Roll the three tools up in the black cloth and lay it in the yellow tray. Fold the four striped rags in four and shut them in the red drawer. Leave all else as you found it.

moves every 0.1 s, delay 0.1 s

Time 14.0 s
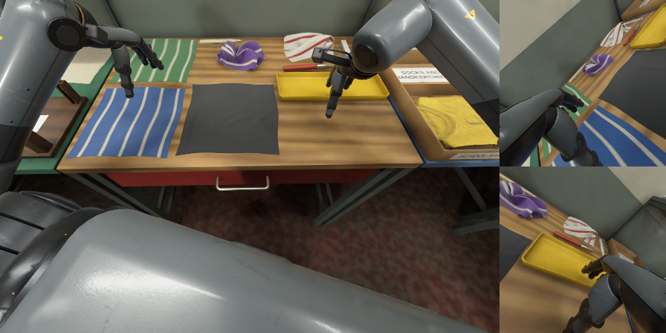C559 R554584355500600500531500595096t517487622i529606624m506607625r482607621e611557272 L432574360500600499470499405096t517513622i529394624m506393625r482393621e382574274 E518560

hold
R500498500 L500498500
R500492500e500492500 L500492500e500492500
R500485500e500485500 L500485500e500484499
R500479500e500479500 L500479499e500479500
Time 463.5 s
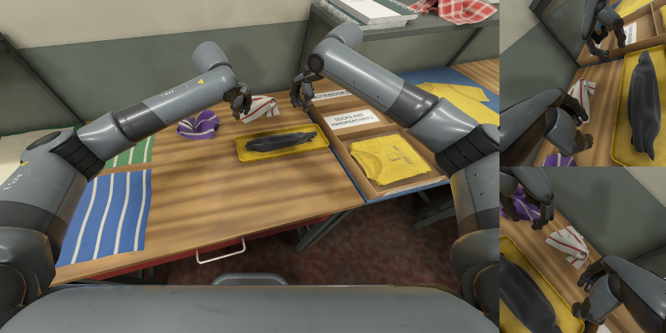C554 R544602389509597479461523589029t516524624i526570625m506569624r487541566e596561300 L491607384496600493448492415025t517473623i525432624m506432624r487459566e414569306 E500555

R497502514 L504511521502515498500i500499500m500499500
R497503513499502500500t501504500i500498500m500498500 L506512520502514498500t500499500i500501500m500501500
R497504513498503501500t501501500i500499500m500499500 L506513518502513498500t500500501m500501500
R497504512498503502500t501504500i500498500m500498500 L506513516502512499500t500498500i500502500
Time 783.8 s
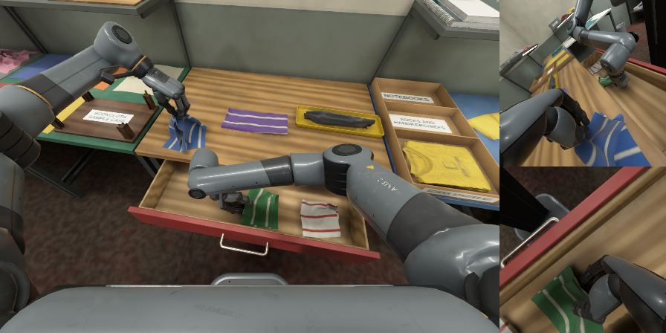C554 R496651319586550495449585488025t517526623i525568625m506566623r487540567e549580308 L439600376500600500402500517000t517457621i524442624m506446623r486458556e399552300 E500555

R489499501500501502500t500498500i500502500m500516502
R489499501501501502500m500515502
R488498502501502503500t500498500i500502500m500514501e495496501
R487495502501503506500m500513501
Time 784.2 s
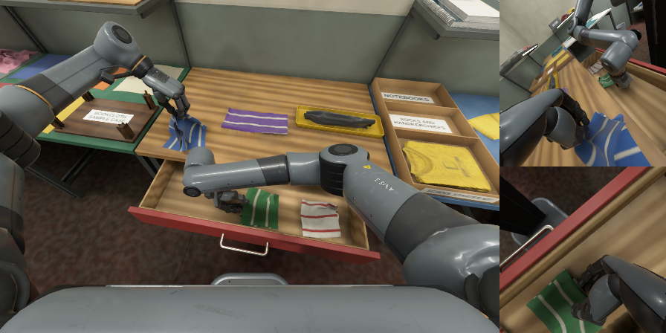C554 R492650320584553494446584489033t517522624i526571625m506573624r487540567e547580308 L439600376500600500402500517000t517457621i524442624m506446623r486458556e399552300 E500555

R488492503502504508500t500497500i500503500m500512501 L501500500
R491487503503504509500m500506501 L501500500
R493483503503504511500t500497500i500503500m500495500
R495481503502504512500m500490499
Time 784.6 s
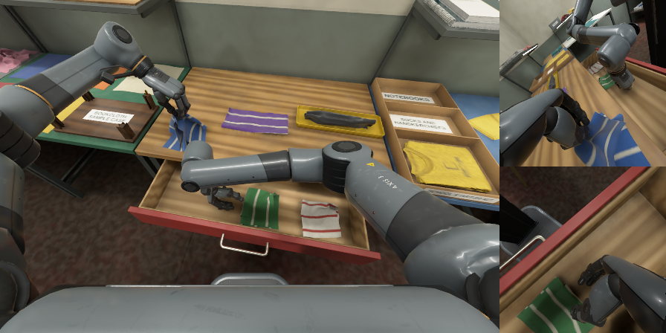C554 R487647320578562492437578495043t516520624i526573625m506586625r487540567e549578308 L440601376500600500402500517000t517457621i524442624m506446623r486458556e399552300 E500555

R497480503502504512500t500498500i500502500m500492499
R499480503502504512500
R500481502503504512500t500498500i500502500
R500482502503504512500
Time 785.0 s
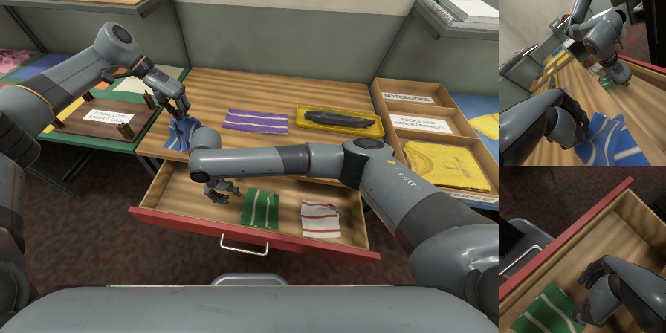C554 R484638322562578490422563502042t516518624i526576625m506577624r487540567e561577309 L440601376500600500402500517000t517457621i524442624m506446623r486458556e399552300 E500555

R501483502502503510500m500501500
R501487502502502507500
R501492501501502505500
R500496500
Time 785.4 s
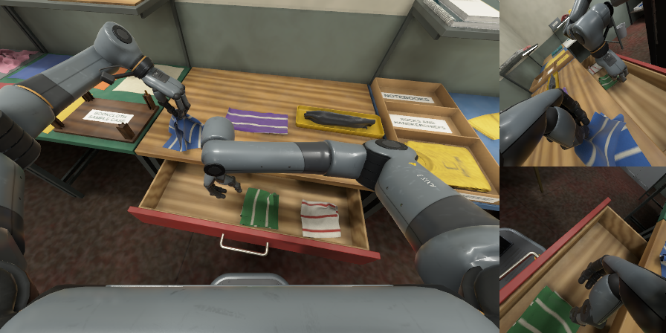C554 R484632323551585491415552508045t516516623i526577625m506578625r487540567e567577308 L440601376500600500402500517000t517457621i524442624m506446623r486458556e399552300 E500555

hold
R500500500500500500500
hold
R500499501501500501500
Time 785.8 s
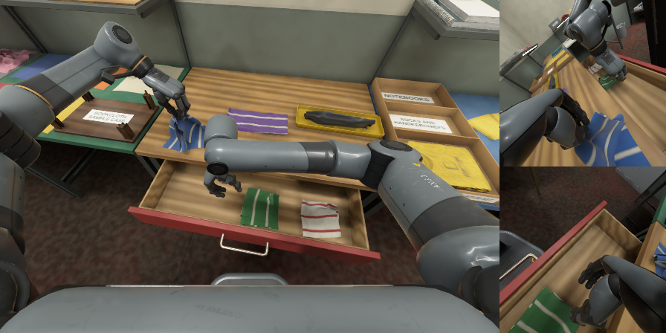C554 R484631323549587491414550509045t516516623i526577625m506578625r487540567e569577307 L440601376500600500402500517000t517457621i524442624m506446623r486458556e399552300 E500555

R501494501501500503500
R503487503501500505500t500498500i500502500m500501500
R505480507503501508500
R507476511504502511500t500497500i500503500m500502500
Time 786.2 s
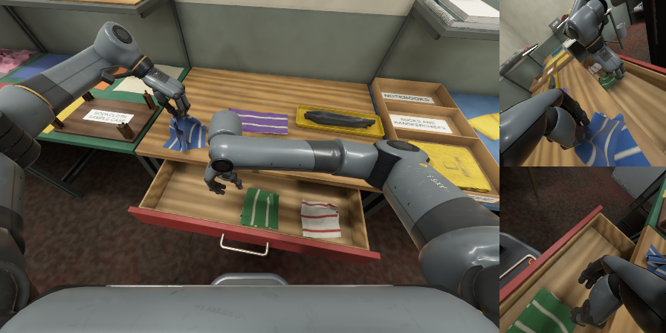C554 R485627324544589492411545510046t516515623i526578625m506578625r487540567e571576307 L440601376500600500402500517000t517457621i524442624m506446623r486458556e399552300 E500555

R510476518503501513500m500502500
R512480526503501513500t501497500i500502500m500503500
R513487533502501513500
R512492538501500512500t500498500i500502500m500502500
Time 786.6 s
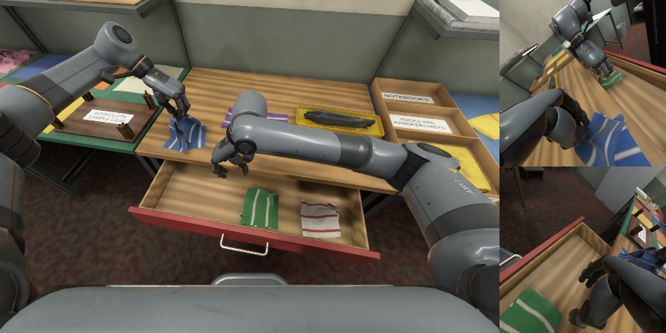C554 R488618333526597497404526514052t517512623i527581625m506581625r487540567e581575304 L440600376500600500402500517000t517457621i524442624m506446623r486458556e399552300 E500555

R512495542501500510500i500502500
R513495545502500509500t500498500i500503500m500502500
R513496545502500508500t500498500m500502500
R512497545501500508500t500498500i500502500m500502500e496494505
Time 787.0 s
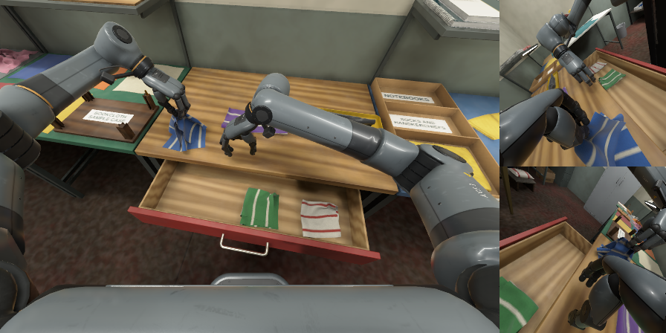C554 R493616352511599498402511514056t517511624i527583625m506583624r487540567e585575302 L440601376500600500402500517000t517457621i524442624m506446623r486458556e399552300 E500555

R512498544501500507500
R511498543501500505500
R510499540501500503500
R509500538501501502500
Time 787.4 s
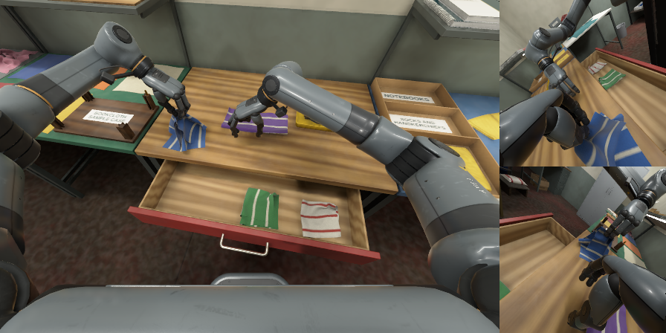C554 R498615371501600499401501513059t517509624i527585625m506584624r487540567e582573305 L440601376500600500402500517000t517457621i524442624m506446623r486458556e399552300 E500555

R509502535501501502500
R508504533
R508506532501500501500
R507508530
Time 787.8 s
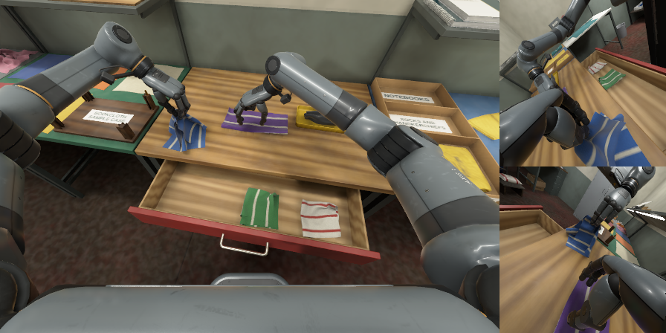C554 R502616387499600499401499514059t517509624i527585625m506584624r487540567e573570309 L440601376500600500402500517000t517457621i524442624m506446623r486458556e399552300 E500555

R506510528
R505511524
R504510519
R503507511
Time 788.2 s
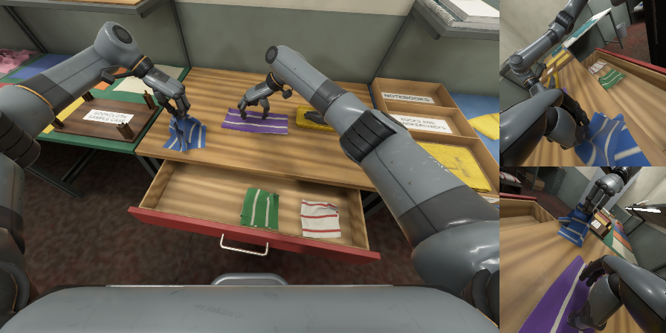C554 R504621398498600500401498514059t517509624i527585625m506584624r487540567e557564314 L440601376500600500402500517000t517457621i524442624m506446623r486458556e399552300 E500555

R502504504
hold
hold
hold
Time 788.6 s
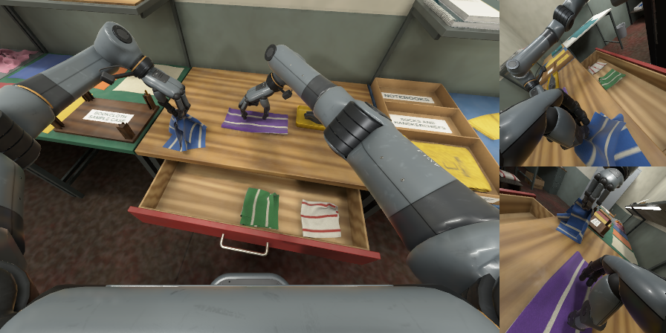C554 R505622400498600500401498514059t517509624i527585625m506584624r487540567e548560315 L440601376500600500402500517000t517457621i524442624m506446623r486458556e399552300 E500555

hold
R501502501
R501504501
R500505499
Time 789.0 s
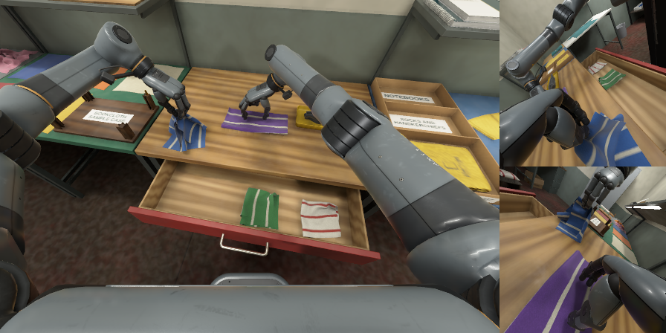C554 R505623400498600500401498514059t517509624i527585625m506584624r487540567e547559315 L440601376500600500402500517000t517457621i524442624m506446623r486458556e399552300 E500555

R500504499e492498499
R501503499e491497500
hold
hold
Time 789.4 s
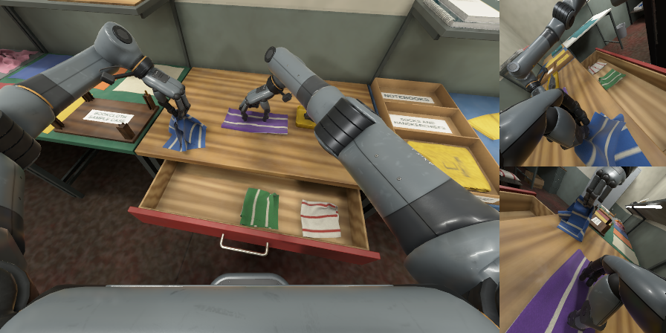C554 R505625400498600500401498514059t517509624i527585625m506584624r487540567e543558314 L440601376500600500402500517000t517457621i524442624m506446623r486458556e399552300 E500555

hold
Re497498501
R501500499e488492500 L500500499 B501500501
R500500497 L500499497 B503500501
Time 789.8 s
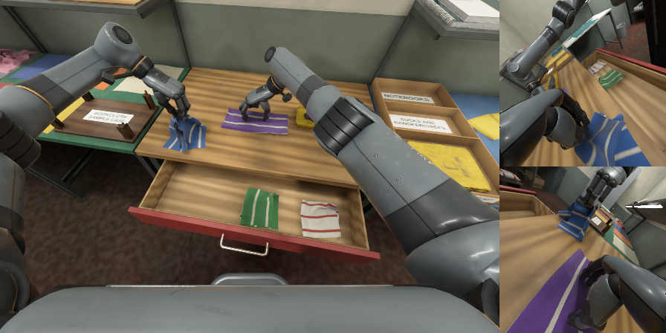C554 R506624400499600500401499514059t517509624i527585625m506584624r487540567e542558314 L440601376500600500402500517000t517457621i524442624m506446623r486458556e399552300 E500555

R499500496 L500500496 B504500500
R499500496 L500500496 B504500500
R500500496 L500500496 B504500500
R500499497
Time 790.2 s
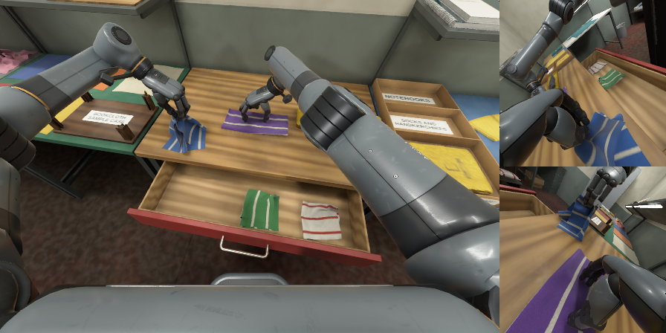C554 R505625398498600500401498514059t517509624i527585625m506584624r487540567e535553313 L440601374500600500402500517000t517457621i524442624m506446623r486458556e397552299 E500555

L500500498 B501500500
hold
hold
hold
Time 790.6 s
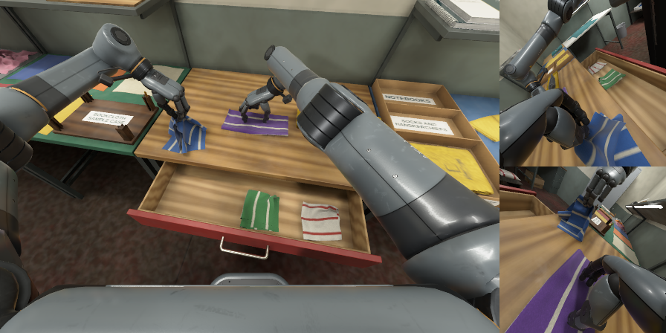C554 R505624398498600500401498514059t517509624i527585625m506584624r487540567e533551313 L440601373500600500402500517000t517457621i524442624m506446623r486458556e397552298 E500555

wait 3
R500499501
R500497504
R500496506501500501500
R500495506
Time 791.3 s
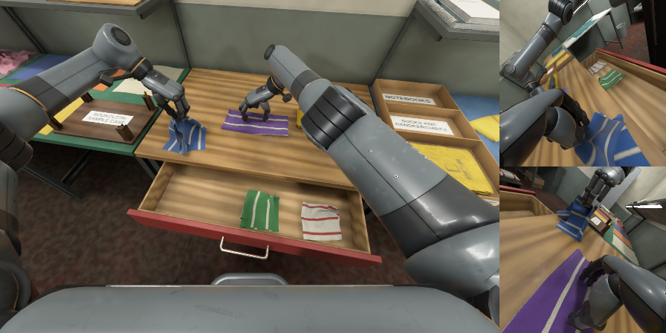C554 R505624399498600500401498514059t517509624i527585625m506584624r487540567e535553314 L440601373500600500402500517000t517457621i524442624m506446623r486458556e397552298 E500555

R500494506
R500494504500501501500e528516501
R501495500e528517500
R501496496500500500500e528518499
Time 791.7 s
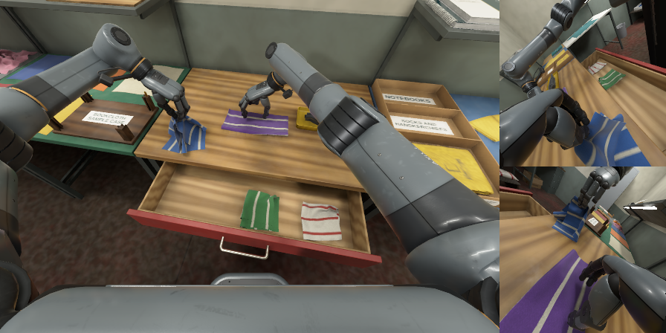C554 R505621401497600501401497515059t517509624i527585625m506584624r487540567e545558315 L440601373500600500402500517000t517457621i524442624m506446623r486458556e397552298 E500555

R501498493e527516498
R500499491e524513498
R500499491499499500500e517510496
R500500492e512507496
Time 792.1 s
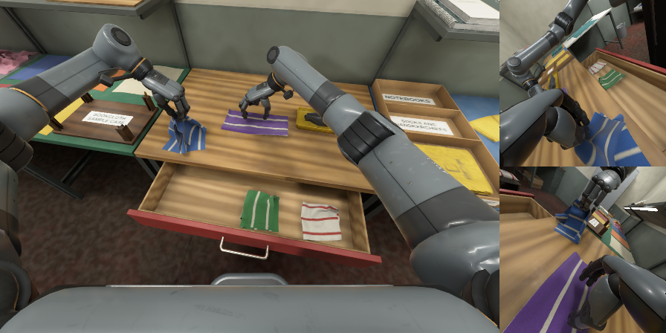C554 R505621398498600501401498514059t517509624i527585625m506584624r487540567e556565314 L440601373500600500402500517000t517457621i524442624m506446623r486458556e397552298 E500555

R500500496
R500500498500500500500
hold
hold
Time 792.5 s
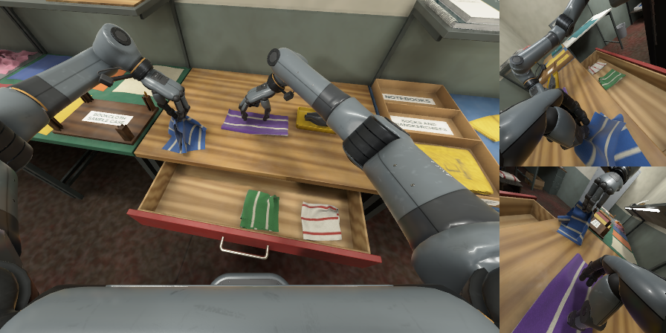C554 R505621396498600500401498514059t517509624i527585625m506584624r487540567e560567313 L440601373500600500402500517000t517457621i524442624m506446623r486458556e397552298 E500555

hold
hold
R500500498 L500500498 B502500500
R500500494 L500500494 B505500500
R500500492 L500500492 B508500500
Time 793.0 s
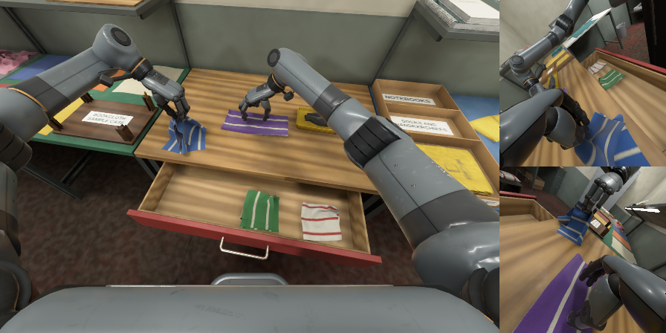C554 R505620396498600500401498514059t517509624i527585625m506584624r487540567e560567313 L440601373500600500402500517000t517457621i524442624m506446623r486458556e396552298 E500555

R500501490 L500500490 B510500500
R501500489 L500500489 B512500501
R500500488 L500500489 B512500501
R499500491 L499500491 B510500501
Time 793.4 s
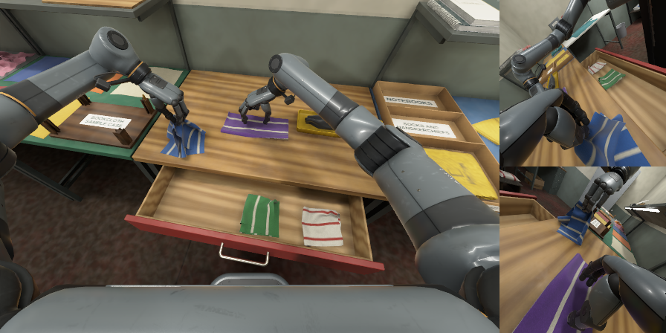C554 R505620391498600501401498514059t517509624i527585625m506584624r487540567e567571310 L440601368500600500402500517000t517457621i524442624m506446623r486458556e393552294 E500555

R500500493 L499500493 B507500500
hold
hold
hold
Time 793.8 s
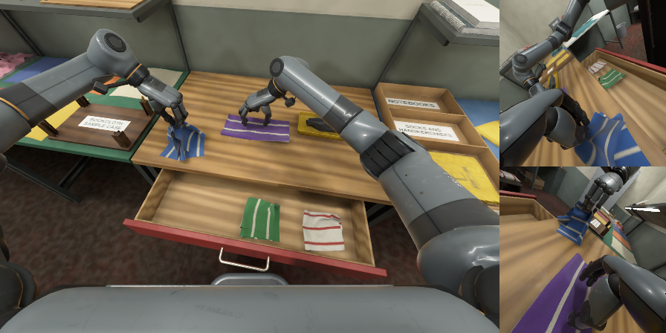C555 R505621389498600500401498514059t517509624i527585625m506584624r487540567e570573309 L440601366500600500401500517000t517457621i524442624m506446623r486458556e390551292 E500555

hold
hold
hold
hold
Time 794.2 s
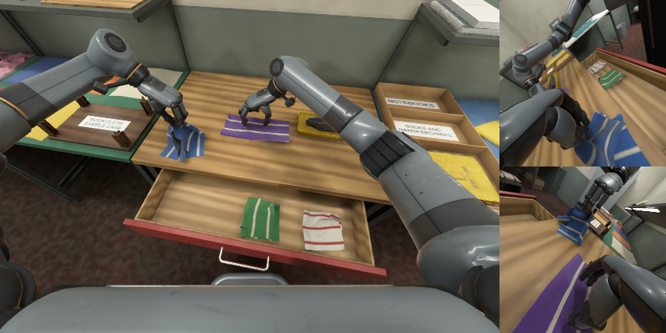C554 R505621389498600500401498514059t517509624i527585625m506584624r487540567e570573309 L440601366500600499402500517000t517457621i524442624m506446623r486458556e390551292 E500555

R501503501
R501507503
R501508504
R501508503
R500507502
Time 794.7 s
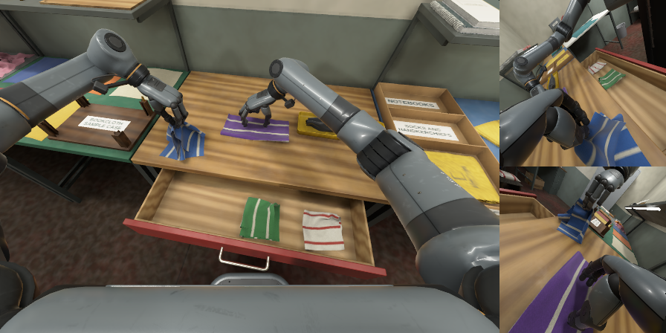C554 R506623390498600500401498514059t517509624i527585625m506584624r487540567e568573309 L440601366500600500402500517000t517457621i524442624m506446623r486458556e390551292 E500555

R500506501
R500505500
R500505500
hold
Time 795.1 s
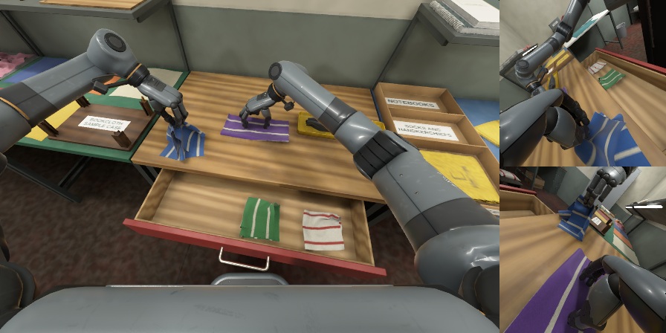C554 R506625390498600500401498514059t517509623i527585625m506584624r487540567e567573309 L440601366500600500402500517000t517457621i524442624m506446623r486458556e390551293 E500555

R500504500
hold
R501504500
Rt500502500
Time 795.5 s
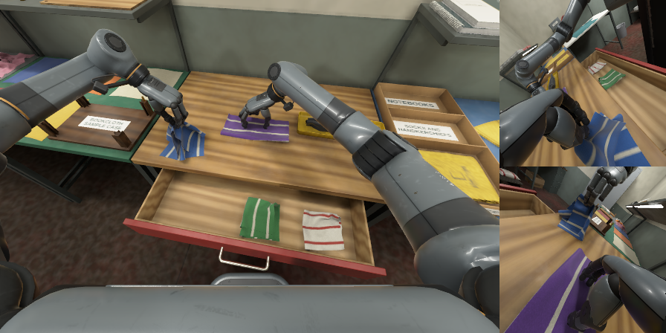C554 R505626391499600501401499514060t517508623i527585625m506584624r487540567e566573310 L440601366500600500402500517000t517457621i524442624m506446623r486458556e390551293 E500555

Ri500499500m500499500
Rt500503500i500498500m500498500
R500504500t501508500i500497500m500497500
R499504500t501516499i499493500m500493499r500500497
Rt501523497i499490499m500491498
R498504500t501521497i499490499m500491498r500500497
R498504500t501511498i499493499m500493499r500500497 L499500500
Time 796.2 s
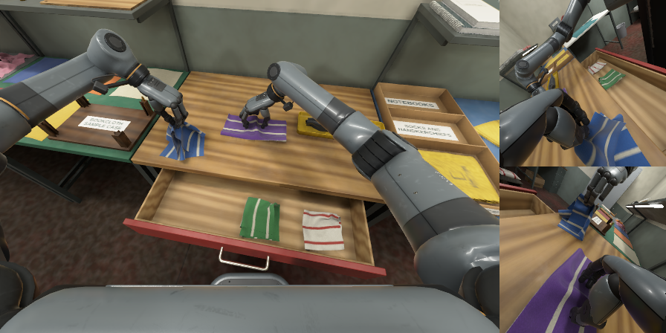C554 R505626391499600500401499514040t517521623i526577624m506577623r487540564e566573310 L440601366500600500402500517000t517457621i524442624m506446623r486458556e390551293 E500555

R499503500t500503501m500496501
Rt500496501i500499500m500500501r500500499 L501500500
R500503500t500490502i500502501m500503501r500500503
Rt499486502i500506501m500506501r500500505
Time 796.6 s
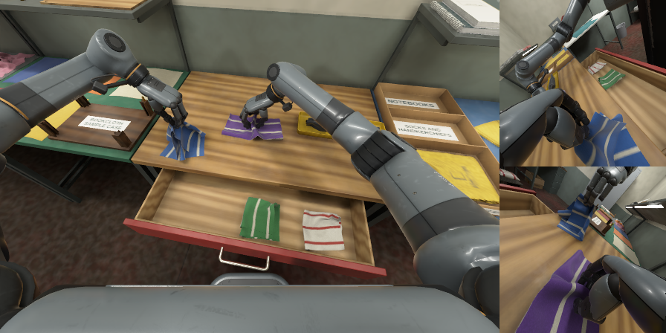C554 R504626391498600500401498514023t517531621i526571624m506571623r487540561e566573310 L440601366500600500402500517000t517457621i524442624m506446623r486458556e390551293 E500555

R500503500i500504501m500503501
R500504500t499488502i500503501m500502501
R500504500i500499500m500499500 L500500501
R500504500t500492501
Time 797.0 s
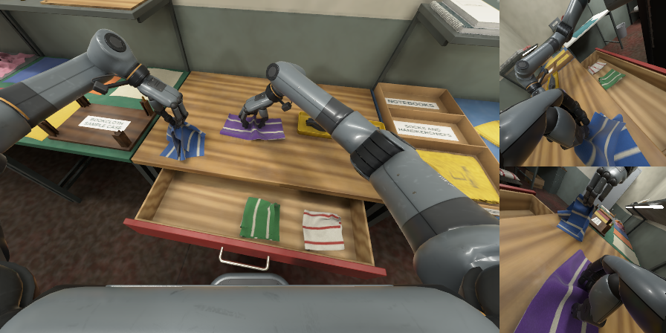C554 R504626391498600501401498514037t517522623i526576625m506575624r487540566e565573310 L440601366500600500402500517000t517457621i524442624m506446623r486458556e391551293 E500555

R500505500t500497501i500498500m500498500
R500505500t500503500i500498500
Rt501510499i500495499m500497499r500500498
R500505500t501517497i499492498m500494498r500500497
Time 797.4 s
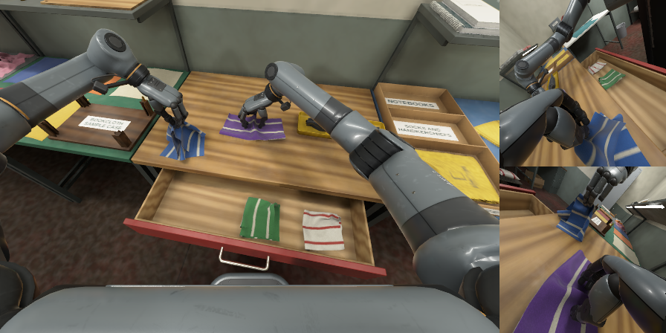C554 R503626391498600501401498514038t517520624i526574625m506574624r487540566e565573310 L440601366500600500402500517000t517457621i524442624m506446623r486458556e390551293 E500555

R499505500t502519496i499491498m500492498r500500497
R497504500t501512497r500500497 L499501500
R498503500t500502500i500498500m500497500r500500497
Rt499496502i500501501m500500501r500500497
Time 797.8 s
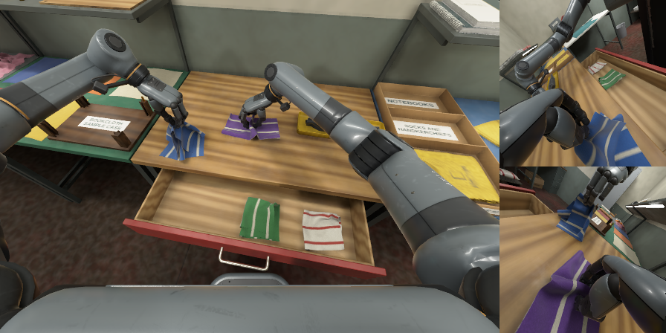C554 R503626391498600500401498514011t518537620i525565623m506566622r487541563e564573310 L439601366500600500402500517000t517457621i524442624m506446623r486458556e390551292 E500555

Rt499494502r500500497
Rm500501501r500501498
Rt500495502i500501501 L500500501
R502503500t500495502i500501501m500501501r500501501 L501500501
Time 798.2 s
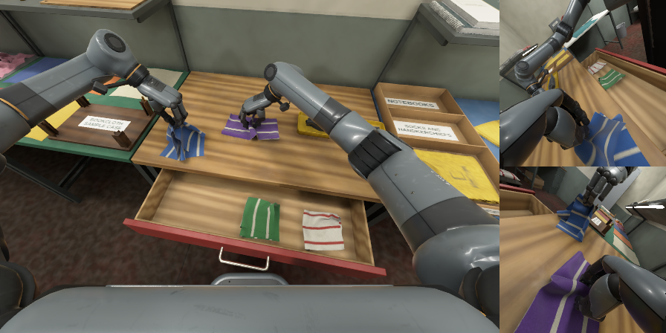C554 R502626391498600501401498514014t517535621i525565623m506566623r487541559e564573310 L439601366500600500402500517000t517457621i524442624m506446623r486458556e390551293 E500555

Rt500494502r500500503
Rt499495501
Rr500499503
hold
R501504500500500501500t500494501i500502500m500501500r500499502
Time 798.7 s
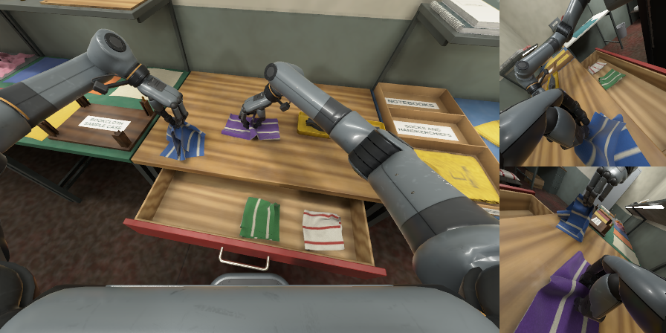C554 R503626391498600501401498514016t517533622i525565624m506566624r487541562e564573310 L440601366500600500402500517000t517457621i524442624m506446623r486458556e390551293 E500555

R500504500t500493502i500503501r500500503
R500504500500500501500t499493502m500502501r500500503
R500504500500500502500t499495501i500500501m500499500
Rt499495501i500499500m500499500r500500501
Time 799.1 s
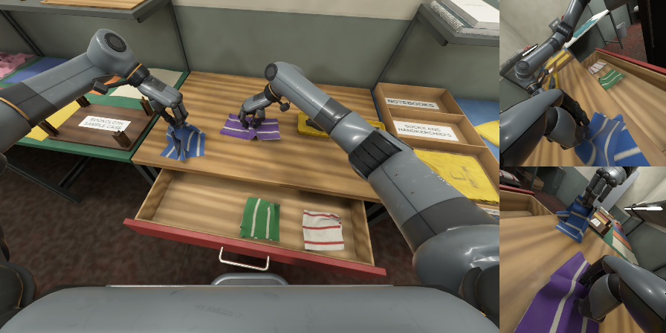C554 R502626391496600501401496514020t517531623i525568625m506568625r487540566e564573310 L440601366500600500402500517000t517457621i524442624m506446623r486458556e390551293 E500555

R501505500t500497501i500498500
R500505500500500501500t500504499i500495498m500497499r500500499
Rt501512497i499492498m500494498r500500497
R500505500499500502500t502517495i499491497m500492497
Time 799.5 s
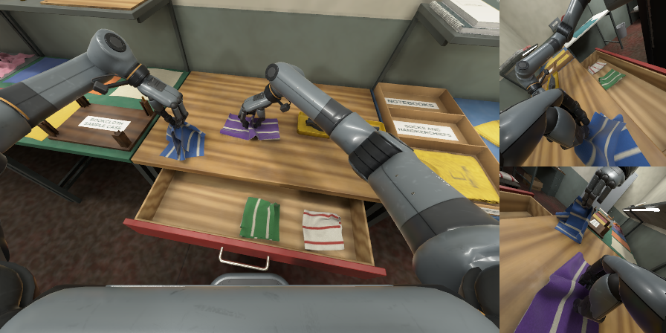C554 R502626391495600501401494514016t517532622i525563624m506565624r487540566e565574310 L440601366500600500402500517000t517457621i524442624m506446623r486458556e390551293 E500555

R498504501r500500497 L499501501
Rt501508498i500495499m500495499r500500497 L499500500
Rr500500497
Rt500507498i500494499m500496499r500500497
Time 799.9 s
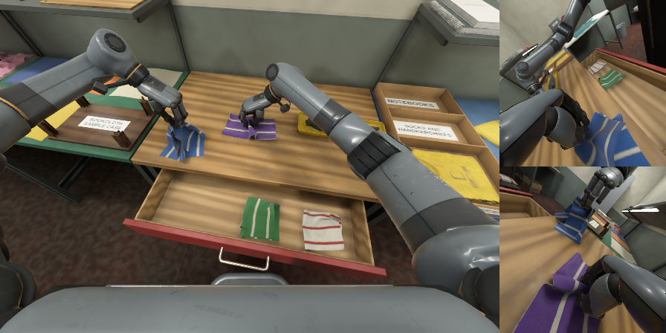C554 R501626391493600501401493514001t518542620i525559623m506559622r487540561e564574310 L439601366500600500402500517000t517457621i524442624m506446623r486458556e390551293 E500555

R500503500t501509497i499493498m500495498r500500497
R500503500500500500500
Rr500501498
Ri499493498m500495499
Rr500501499
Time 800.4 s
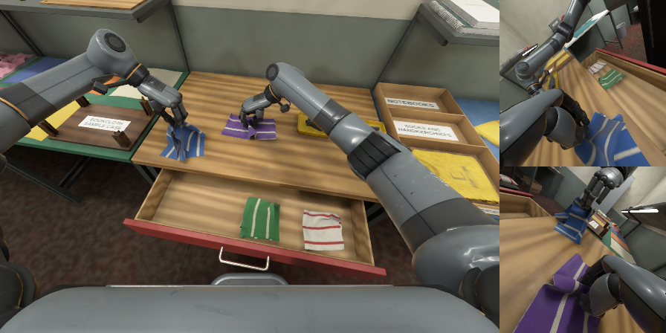C554 R501626391493600501401492514000t518542620i525559624m506558622r487541557e564574310 L439601366500600500402500517000t517457621i524442624m506446623r486458556e390551293 E500555

R501503500t501510497i499492498r500501499
Rm500495498r500501499
Rt501511496i499492497
Ri499491497m500494498
Rt501511496
hold
Rt501512495
Rm500494497
hold
R502502500
R502500500
R502498500
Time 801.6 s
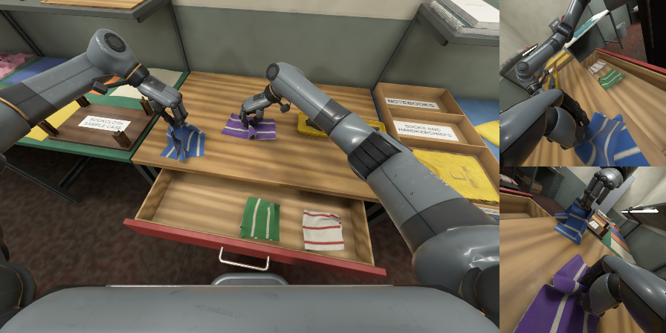C554 R501626391493600501401492513000t518542621i525558624m506557623r486542556e564574310 L439601366500600500402500517000t517457621i524442624m506446623r486458556e390551293 E500555

R501496500
R501494499
R501492499
R501491500500500499500
